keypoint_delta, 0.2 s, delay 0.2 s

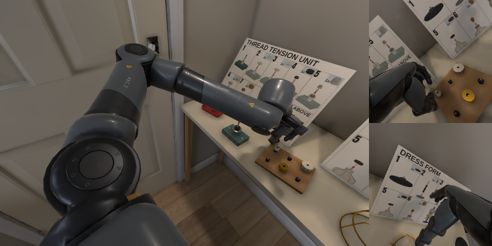R 513 243 155, 0 100 0, 98 0 22, 96, tips 17 -13 122, 29 106 123, 6 107 125, -18 107 121. L 323 411 363, 0 100 -2, -90 -1 -44, 9, tips 18 -28 107, 26 -64 108, 6 -44 75, -13 -40 67. Camera 471, 0 67 74, 100 0 0

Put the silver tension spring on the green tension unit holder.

R500500500 L502520499495500499505500500t500501500i500500500m500500500r500500500
